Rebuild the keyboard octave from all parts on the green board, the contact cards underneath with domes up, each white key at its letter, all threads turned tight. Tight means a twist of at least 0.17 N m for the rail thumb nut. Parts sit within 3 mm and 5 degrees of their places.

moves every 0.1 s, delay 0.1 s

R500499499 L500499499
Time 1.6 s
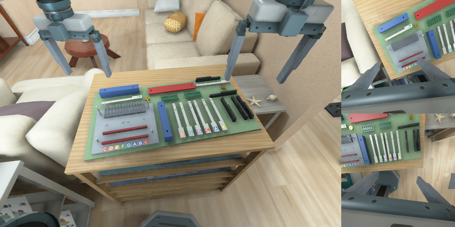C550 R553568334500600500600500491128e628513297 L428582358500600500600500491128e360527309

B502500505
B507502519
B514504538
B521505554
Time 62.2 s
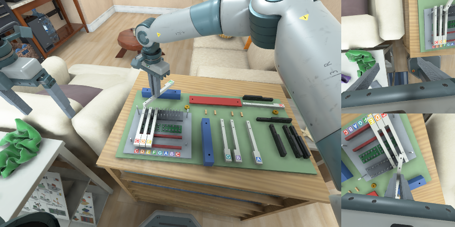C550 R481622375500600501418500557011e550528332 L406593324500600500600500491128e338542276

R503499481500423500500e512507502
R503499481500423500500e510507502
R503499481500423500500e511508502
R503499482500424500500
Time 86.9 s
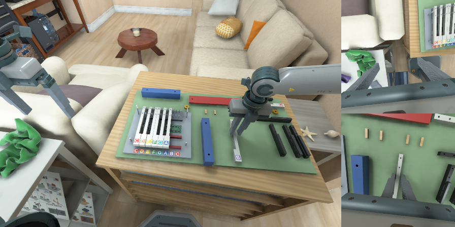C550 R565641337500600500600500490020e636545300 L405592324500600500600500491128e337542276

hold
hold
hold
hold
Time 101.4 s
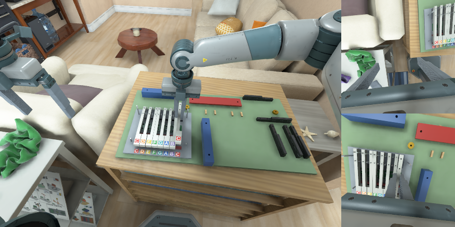C550 R506628350500600499599500490011e587540330 L406593324500600500600500491128e338542276

R501503499
R501503499
R501503499
R501503499
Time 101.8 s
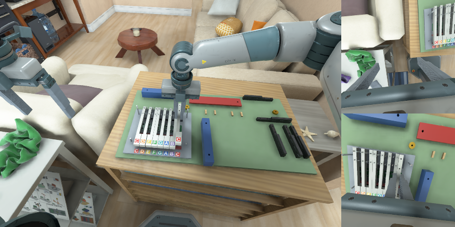C550 R506629350500600499600500491011e586541331 L406592324500600500600500491128e338542276

R501503499
hold
R501502499
hold
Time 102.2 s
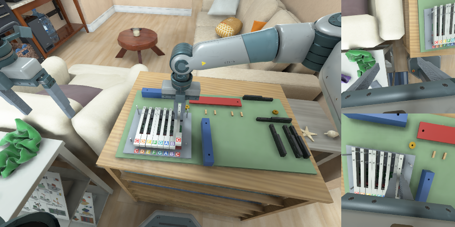C550 R506630350500600499600500491011e586542331 L406593324500600500600500491128e338542276

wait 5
R501499498
hold
hold
hold
R502500499500499500500
R502502499
R503504499
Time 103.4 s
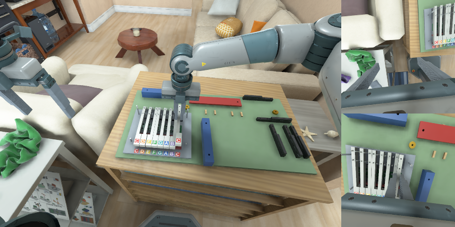C550 R506630349500600499600500491011e586542331 L406593324500600500600500491128e338542276

R502506499500499500500
R501508499
R501509499
R500510499500501500500
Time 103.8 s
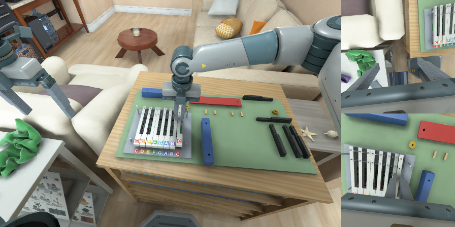C550 R507632349500600499600500492011e587543331 L406593324500600500600500491128e338542276

R501511500
hold
R501505499
hold
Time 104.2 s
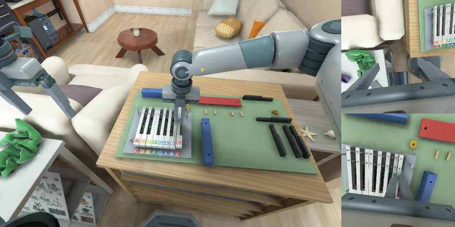C550 R506636350500600499600500492011e586545331 L406593324500600500600500491128e338542276

hold
hold
hold
R501499499500500500510
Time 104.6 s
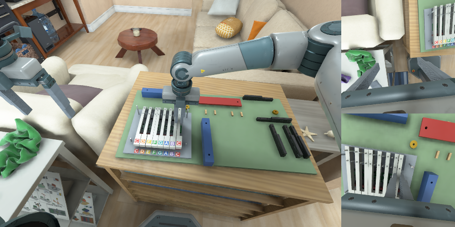C550 R506636350500600499600500491011e586546331 L406593324500600500600500491128e338542276

R501499499500500500504
hold
hold
R501496499
R502489499
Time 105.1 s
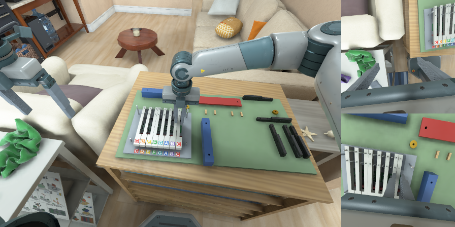C550 R506636350500600499600500491015e586546331 L406592324500600500600500491128e338542276

R509486497
R520487495
R536492493e531492489
R553496490
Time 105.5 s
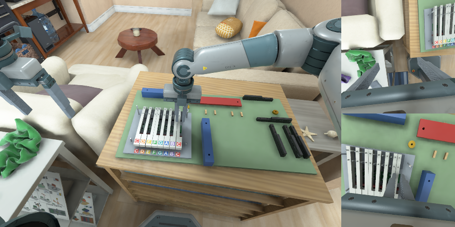C550 R508633349500600499600500491015e588544330 L406593324500600500600500491128e338542276

R566498488
R573499486500501500500
R577499485
R577499485e566498460
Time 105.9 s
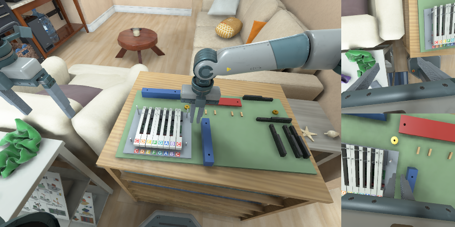C550 R525632346500600500600500491015e604542324 L406593324500600500600500491128e338542276

R578499485e564498456
R578499485e562498452
R578499484500500499500e559499449
R578499484e556502446
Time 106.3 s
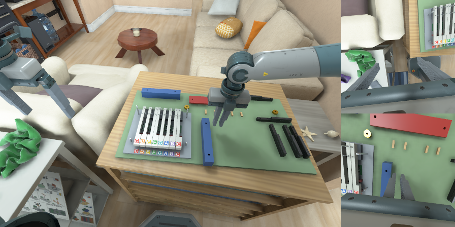C550 R549632342499600500600501491015e625542311 L405593324500600500600500491128e338542276

R578500484e552503444
R578499485e548504442
R578499485e545506440
R578499485e540506440
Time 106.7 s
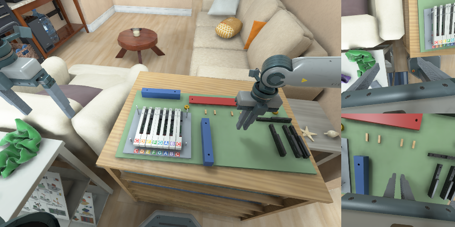C550 R572632338500600500600500491015e641542294 L405593324500600500600500491128e337542276

R576501485e536506440
R573503485
R562506487
R548509490
